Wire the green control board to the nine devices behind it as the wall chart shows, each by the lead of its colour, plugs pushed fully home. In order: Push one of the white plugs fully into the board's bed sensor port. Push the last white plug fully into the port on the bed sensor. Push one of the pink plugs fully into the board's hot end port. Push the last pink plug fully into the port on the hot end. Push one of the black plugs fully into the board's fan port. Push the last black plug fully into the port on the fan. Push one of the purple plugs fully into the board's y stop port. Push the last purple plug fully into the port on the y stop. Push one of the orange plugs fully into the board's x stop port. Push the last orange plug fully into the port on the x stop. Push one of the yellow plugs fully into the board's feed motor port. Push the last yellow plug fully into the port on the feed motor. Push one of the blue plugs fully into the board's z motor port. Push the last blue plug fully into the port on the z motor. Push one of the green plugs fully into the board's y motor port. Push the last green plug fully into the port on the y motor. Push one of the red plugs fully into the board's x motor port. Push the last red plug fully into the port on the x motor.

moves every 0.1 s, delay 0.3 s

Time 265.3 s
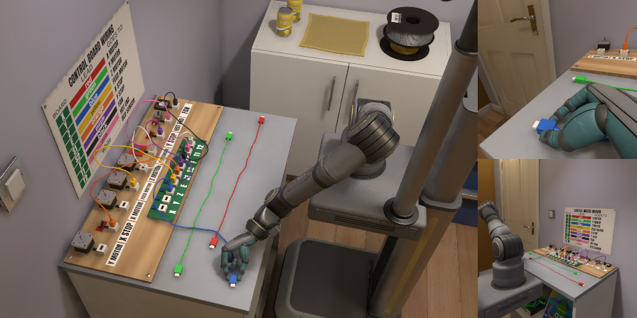C547 R496771401494564424400499507005t514526605i513552606m506537562e570680431

Rm500500497
hold
hold
R499484502501499501500m500500497e506488507
R497466505503497502500e509474517
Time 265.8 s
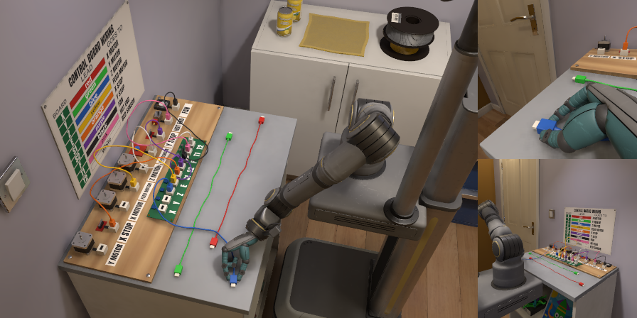C547 R496771401494564424400500507005t514527605i514551606m506537557e570680431

R491449511508494506500t500509497i501489496e511463528
R487443518512490509500t500506498i500493497m500501498e509459535
R482442523515488512500t500505498i500494498m500501500e506460540
R479442526517486513500t501507498e504463543
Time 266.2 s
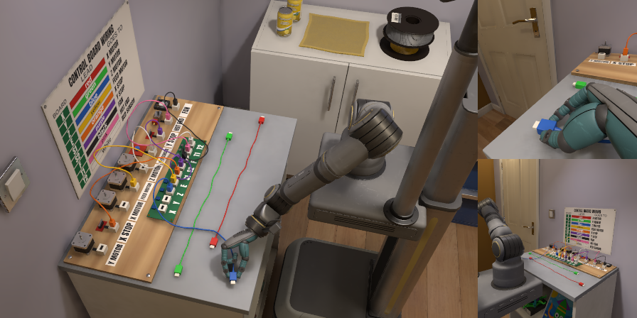C547 R495762402495568427400496503005t513526605i513551606m506537555e572674435

R478443528517486513500m500500502e503466545
R477444530518486513500t501506499e502471546
R474449534518486513500e499477541
R470455539518486514500e496485532
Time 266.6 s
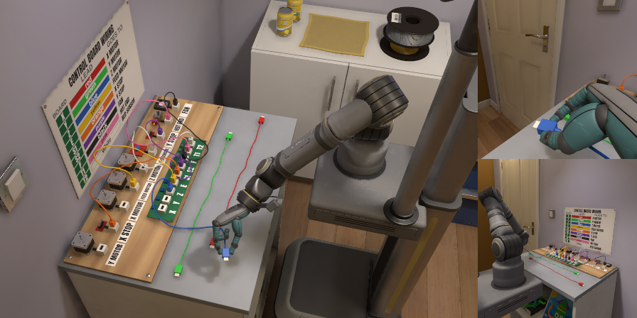C547 R490746409495578437402485489006t513526604i513552606m506538555e574662448

R466467544518486514500
R464478547518486513500
R462488550518486513500t500507498i501493498
R461494551517486513500
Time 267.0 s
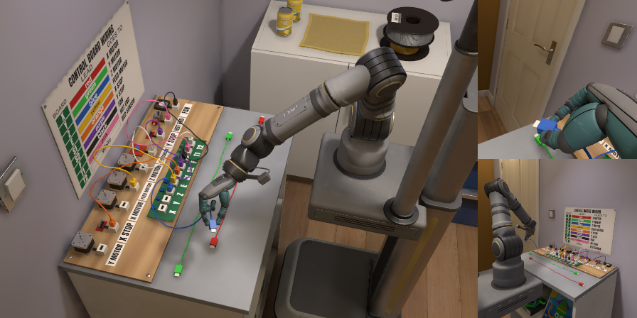C547 R480731422491588454409474468006t514526605i513552606m506537556e573656459

R461497552517486513500t500508498i501492498
R461499552517486513500t500509498i501491498m500500499e465519490
R461500551518486513500t500510497i502490497m500500498
R461500551518486514500t501511497i502488496
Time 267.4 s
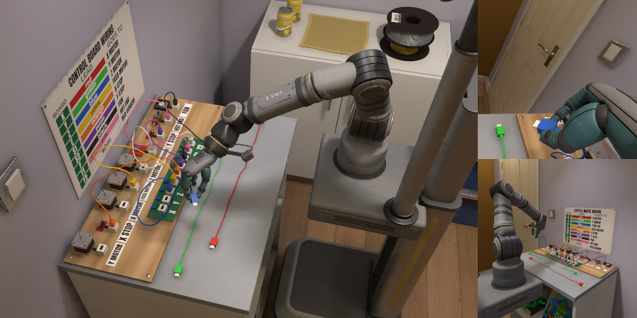C547 R469729436485593468418470451006t514526605i513552606m506537556e566659457

R461500551517487514500t501512496m500500498
R462500552517487514500i502488496
R462500552517487513500
R462501552518486513500
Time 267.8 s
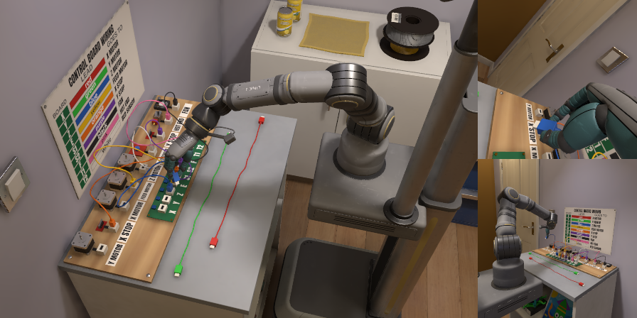C547 R455729455473595485433470432005t513527605i513551606m506537553e554666456

R462501552518486513500
R462502552518486514500
R463507551517486514500
R465515548517486514500
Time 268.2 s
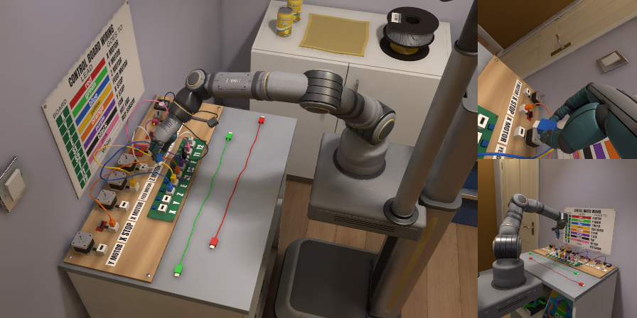C547 R444729469463593497446476419005t513527604i514551606m506537553e542673461

R472530539517486514500e472533521
R480545528517487514500
R489557517515488512500
R496562508513490510500
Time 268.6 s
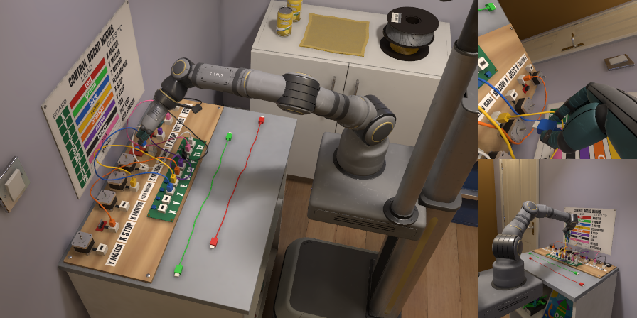C547 R433733484450586507462486408005t513527604i514551606m506537553e531682470

R500557504509493507500t501508498i501491497
R501547502t500505499i500494498m500500501
R501530501m500500502
Rt501506498
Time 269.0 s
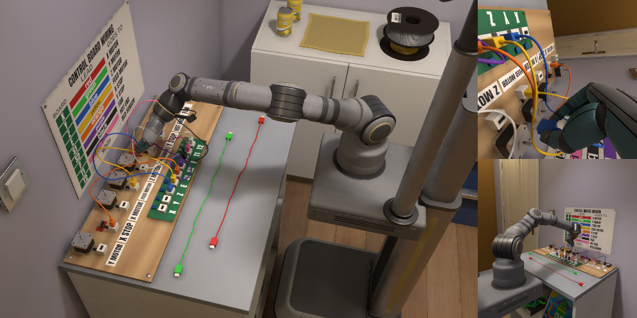C547 R429751489439578513475496403005t513527604i514551606m506537553e527691471

Rm500500502
hold
hold
hold
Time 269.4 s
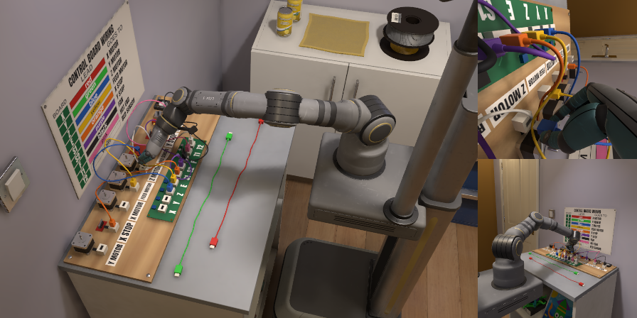C547 R430758489437577513476498403006t513526604i513551606m506537555e526694471

Rt499506499i501493498
hold
hold
hold
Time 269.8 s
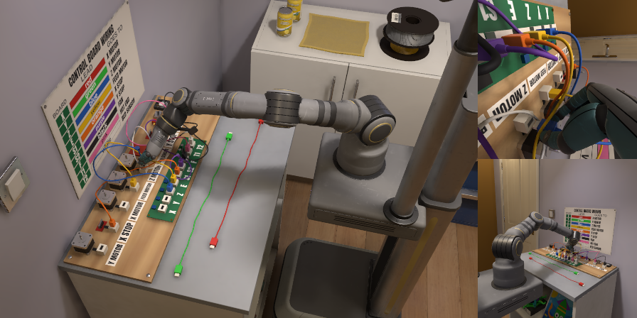C547 R430758489437577513476498403006t513526604i513551606m506537556e526694471

hold
R501502499500502501500
R502504498500504502500
R502504498
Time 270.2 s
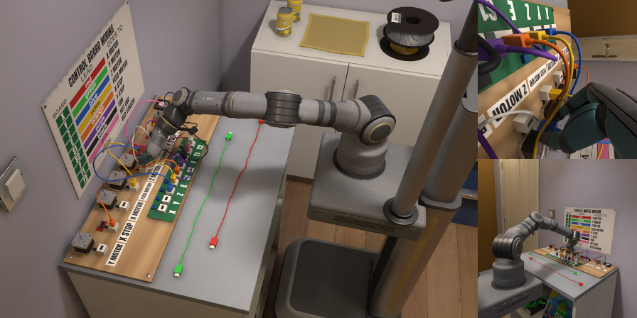C547 R430758489437577513476498403006t512526605i513551606m506537556e526694471

hold
hold
R500500500
hold
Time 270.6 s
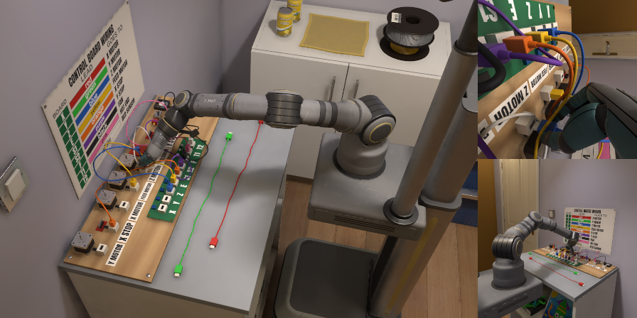C547 R430760488437576516473497404006t512526605i513551606m506537556e526693469

hold
R500502501498502499500
R500504501496504499500
R500505501495508499500
R500504501496510500500
R500503502497503500500t501507498i501492498
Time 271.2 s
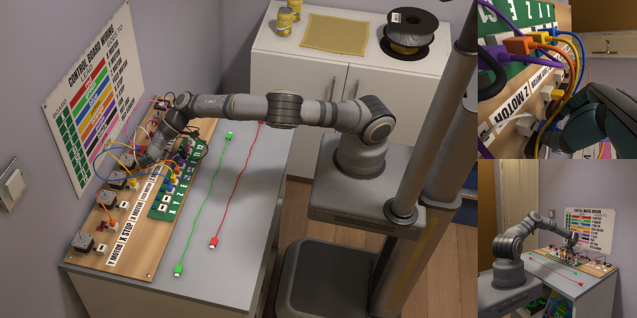C547 R430760488437576515471496404006t512526605i513551606m506537556e526693469

R501502503497494501500t502508498i502491498m500500499
R501503503497494501500t502510497i502490497
R500503502497498500500t502511497i502488496m500500498
R500503501498502500500t502512496i502487495e500503497
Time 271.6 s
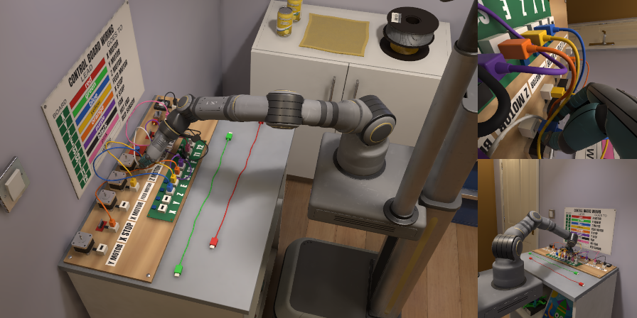C547 R430761488438577514468492405006t511526604i513551606m506537555e526693470

Rt502513496i502486495
Rm500500499
hold
hold
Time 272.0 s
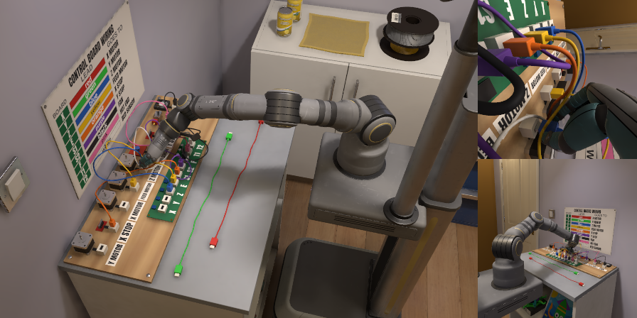C547 R430761488437577513468489406005t511527604i513551606m506537554e526694470

R500503501499504500500t503514496i502485495
R501503501498507500500
R501504501497508500500i503484494
R501504501497506500500t503515495
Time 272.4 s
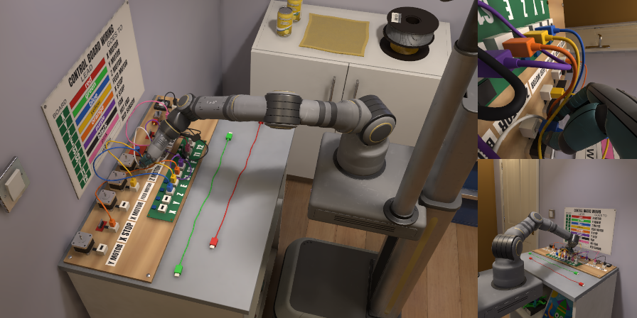C547 R430761488437577513466489407005t511527604i513551606m506537553e526694470

R500505502497502501500
R500505502497498501500
hold
hold
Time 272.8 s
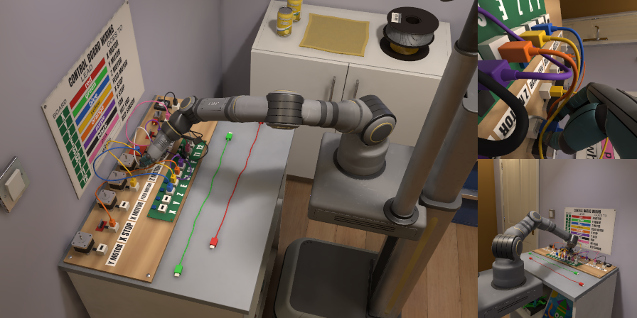C547 R430761488438577515461486409005t510527604i513551606m506537553e526693469

hold
hold
R499505502500502499500
R499505502499504499500
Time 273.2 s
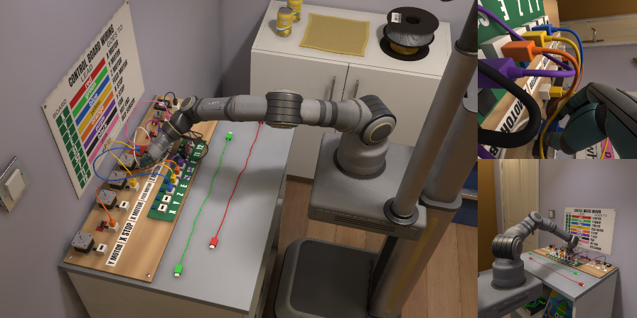C547 R430762488436576512463484408004t509527604i514551606m506537553e526693470

R499506502499505499500
R499505502499504500500
R500506502499500500500
R500506502500497500500
R500506502500496500500
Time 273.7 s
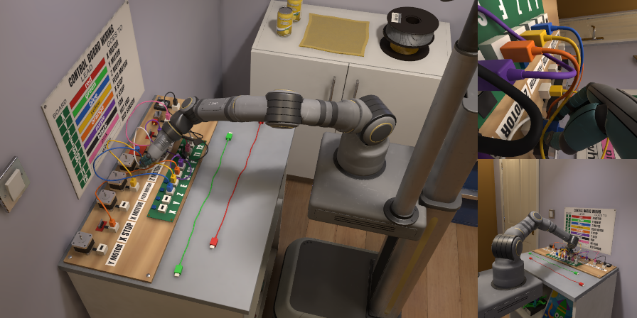C547 R430762488437577513460483410004t509528604i513551606m506537553e526693469

hold
hold
hold
hold
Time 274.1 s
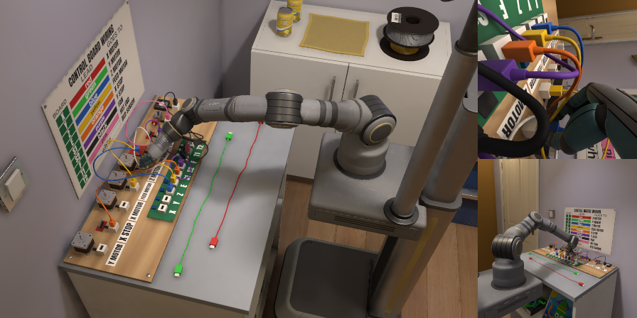C547 R430762488436576512462482409004t509528604i513551606m506537553e526694470

R500506501500502499500t505515495i502482493
R499506501499504499500
R499506501499505499500t505516495i503482493
R499506502499504499500
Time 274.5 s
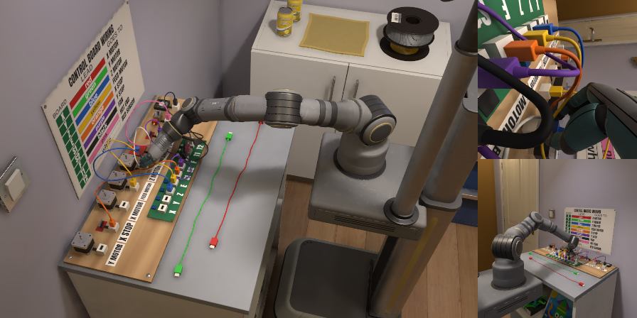C547 R430762488436576511462482409004t509528604i513551606m506537553e526694470

R500507502499500499500
R500507502500497500500
R500507502500496500500
hold
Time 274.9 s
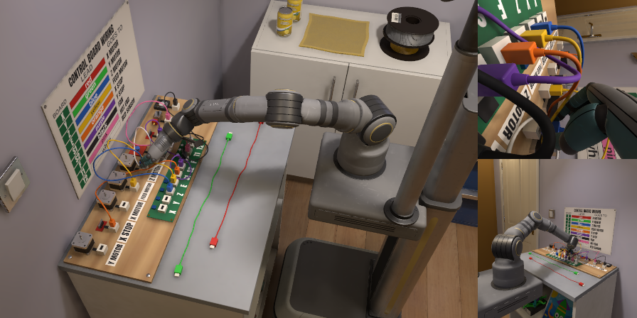C547 R430762488437576513459481411004t508528604i513551606m506537553e526693470

hold
hold
hold
R499507503499499499500t507519493i504477490
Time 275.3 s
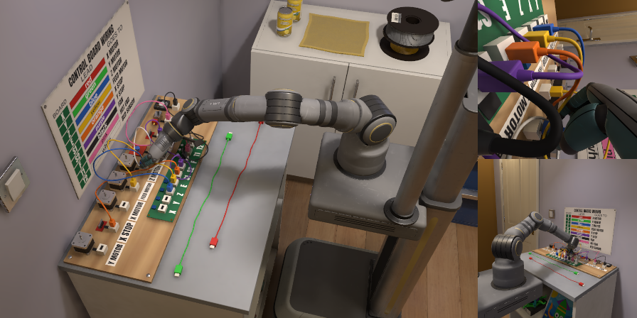C547 R431762488436576510462480410003t507529603i513552606m506537553e526694471

R499508504498499500500t507520493i504476490
R499509504t507521492
R499510503498500500500i503476489
hold
hold
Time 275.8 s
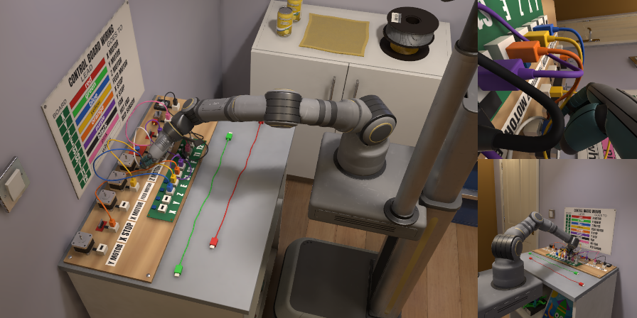C547 R430763488435576509463479410002t508530603i515552606m506537553e525694472

hold
hold
R499504501505498498500t508517494i504477491
R498503500508496497500t507516495i503478492
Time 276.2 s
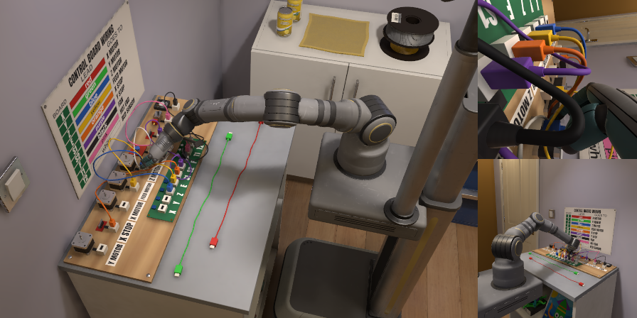C547 R431764489435575508463477410002t507530603i513552606m506537553e525695472

R498502499511494496500t508515495i504480492
R498501498512494496500t507514495i503480492
Rt505510497i497485494m500500502
R499502499506497498500t503502499i496495497m499500505
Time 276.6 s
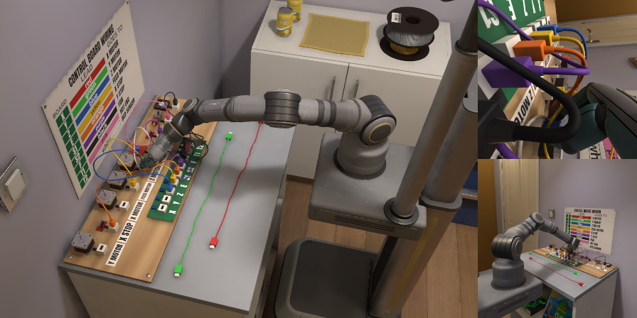C547 R430763489436576510465482408003t508529604i517551606m506537553e525695471

Rt503497500i496503499
R499502500t503497501i498505500m500500505
Rt504497500i498505500m500500503
R502498500t503498500i498504500
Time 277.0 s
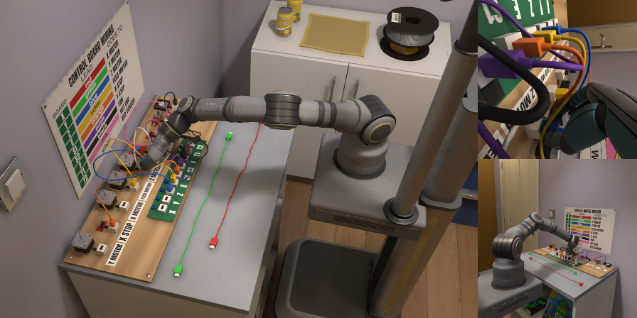C547 R430763488437577514469491405006t510525604i515551605m505537557e525695470

R510486498500499499500t502499500i498503500m500500502
R518474496501497497500t500497500i498505500m500500502
R521466497504493493500i499504500
R520464501507488489500t499498500i500502500m500500501e508484496
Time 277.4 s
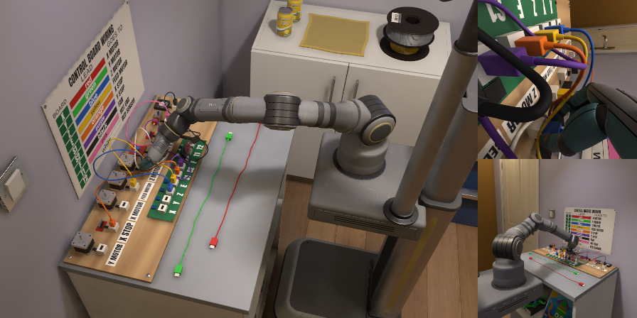C547 R430763488438577514469492405011t514523604i513555605m505537560e526694470

R518465506509485485500
R517467509510484483500i501499500
R519470512511483482500
R522473515511483482500
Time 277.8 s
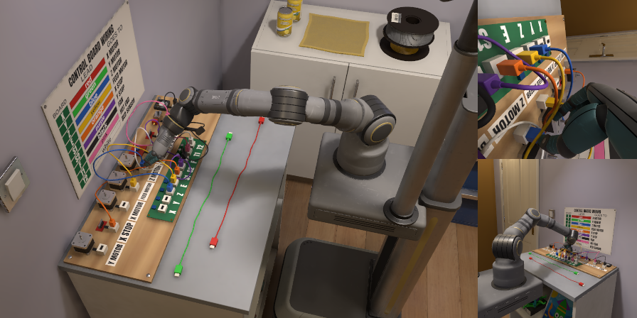C547 R436754487442581513477498403015t513520604i512559605m505537562e529688468

R525478517511483482500
R527482518511483482500
R528488520511483482500
R529492520510482482500
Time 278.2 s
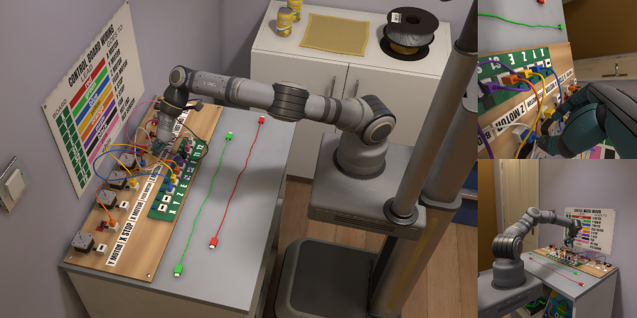C547 R443745490455589513496512401015t513520604i513559605m505537562e528687472

R530495520510482482500
R531498520510482482500
R531499519511482482500
R530499520511483482500
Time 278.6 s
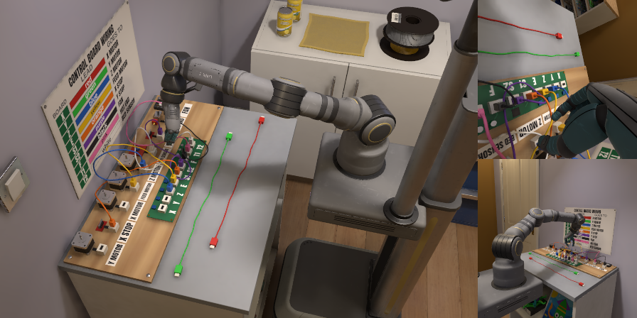C547 R453741497472594517520523405015t513520604i513559605m505537562e526689476

R530500519511483482500
R530500519510483483500
R531500519510483483500
R531500519510482483500
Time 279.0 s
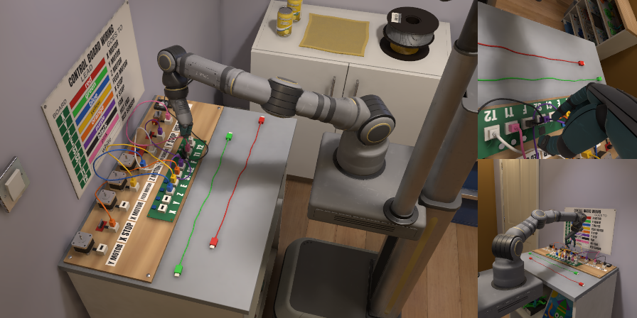C547 R462741502485596523540528413015t513520604i513559605m505537562e525692478

R531501518511482482500
R531503518511482482500
R530507518511483482500
R528511517511483482500
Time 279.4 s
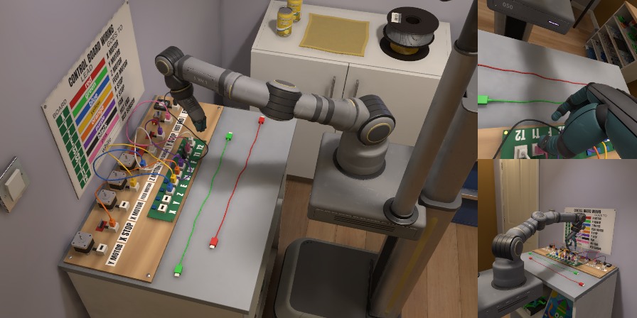C547 R473741509498594533563527427015t513520604i513559605m505537562e525694476

R525518515511482482500
R522524513511482482500
R518529510511482483500
R514533507511482483500
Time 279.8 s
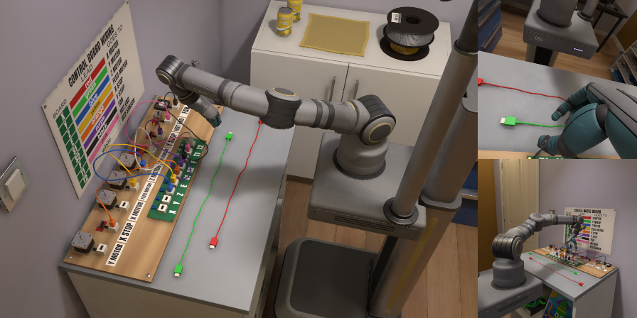C547 R481743514507590543578522441015t513520604i513559605m505537562e525697470

R510535506511482483500
R508536504510483483500
R507535504508487486500
R507533504506491491500
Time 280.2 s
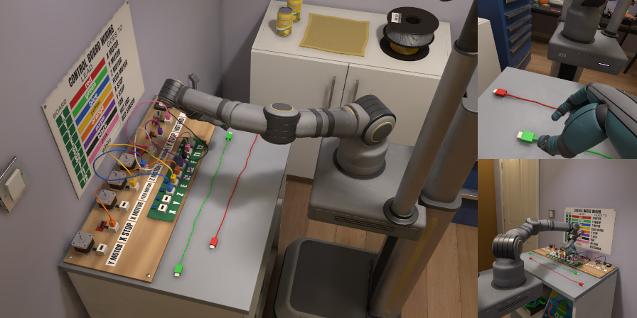C547 R487752517514582555591512460015t513520604i513559605m505537562e524705464

R505523503503495495500
hold
hold
hold
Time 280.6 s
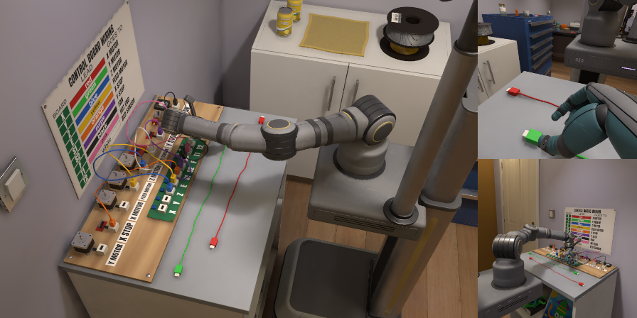C547 R489763519517575564596501473015t513520604i513559605m505537562e525714461

hold
hold
R503505508
R504511514
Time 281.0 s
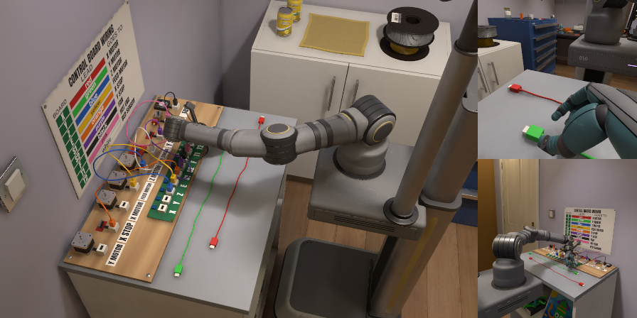C547 R490765519517574565597500475015t513520604i513559605m505537562e525714461

R505519517
R504522514
R503517509
hold
hold
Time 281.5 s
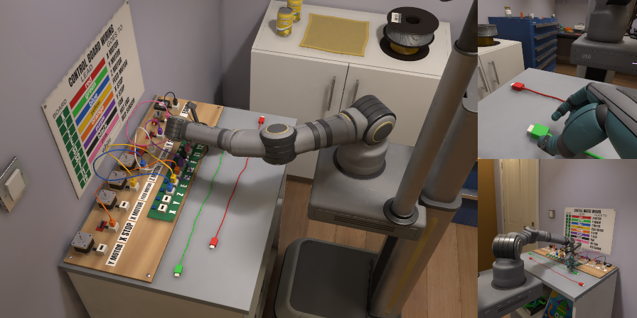C547 R491768522517574565597500475015t513520604i513559605m505537562e524717463

Rt499502500i500498500
Rt499504500i500496500
hold
Rt499505500i500495500
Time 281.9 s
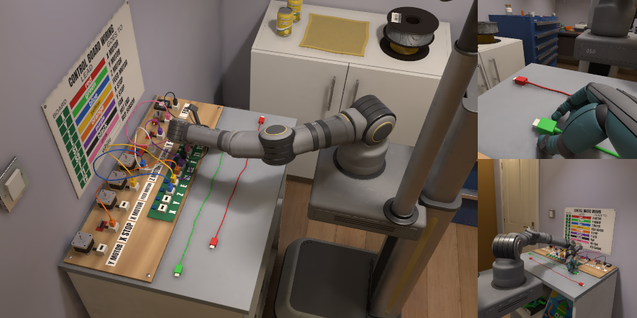C547 R491771524517574565597500475015t514520604i513558605m505537562e524718463

Rt499504500i500495500
Rt499504500i500495500
Rt499504500i500494500
Rt499505500i500494500
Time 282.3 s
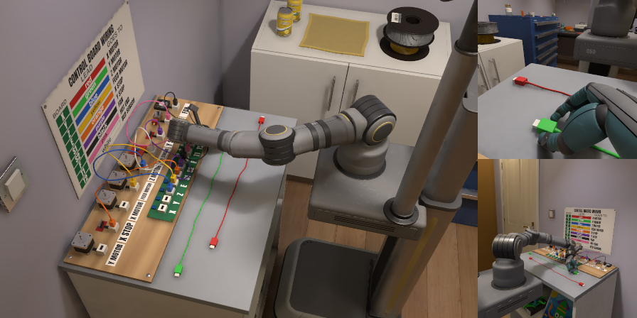C547 R491771524517574565597500475009t514524605i513555606m505537562e524718463

Rt499502499i500496499
Rt499506498i500493497
Rt500510497i501489496m500500497
Rt500511497i501488496
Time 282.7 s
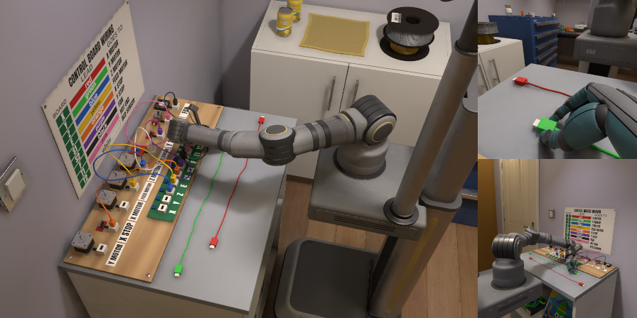C547 R492771524517574565597500475006t514526605i513553607m505537562e524718463

Rt500512496
Rm500500497
hold
hold
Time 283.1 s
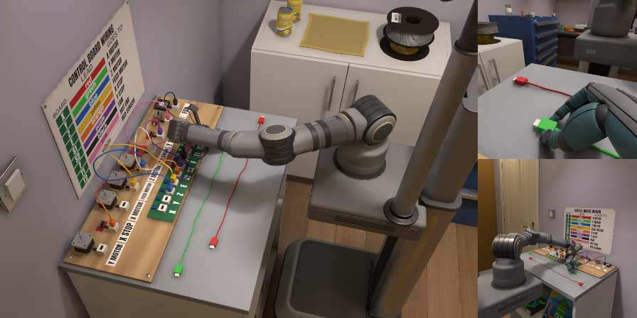C547 R492771524517574565597500475005t514527604i513552605m505537559e524718463

R499487500499501502500t500511497m500500497
R497472498498503504500
R495459494495507509500t500509498i502490497
R494455490492511514500t500506498i501493498m500500498
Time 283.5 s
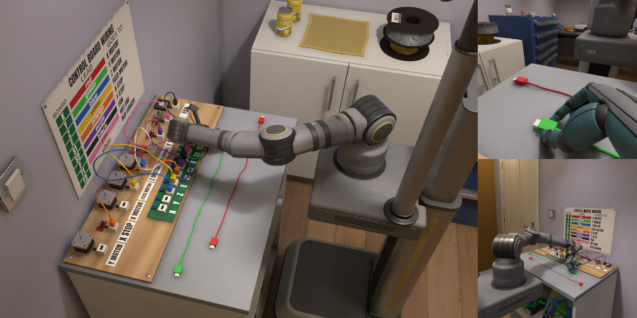C547 R491770524517575564597500474005t513527604i513552605m506537556e524717463

R492457487490514517500t500505499i501494499m500500499
R491458485489515518500m500500501
R490460484489515518500
R489461483488515518500i501494498
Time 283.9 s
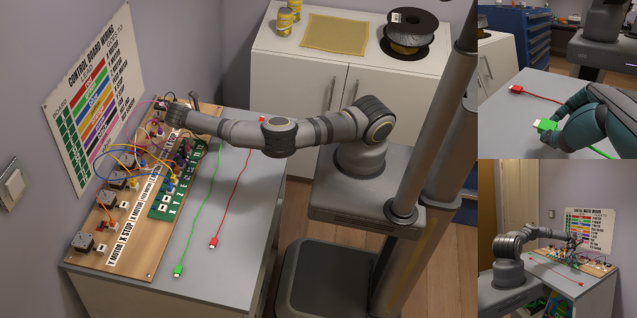C547 R489757520512581557592512463006t513526605i513552606m506537554e525707463

R487463480488516519500
R486466478488516519500
R484472474488516519500
R482478471488515519500
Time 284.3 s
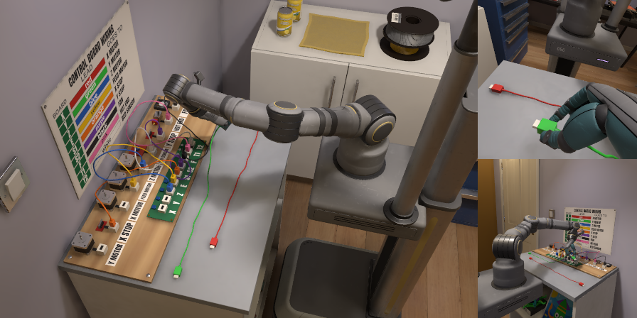C547 R486746515505588546583522449006t513526605i513552606m506537555e527696465

R480484468488515519500e513473500
R479490466488515519500e514474499
R479494464488516519500
R478497464488516519500t501507498
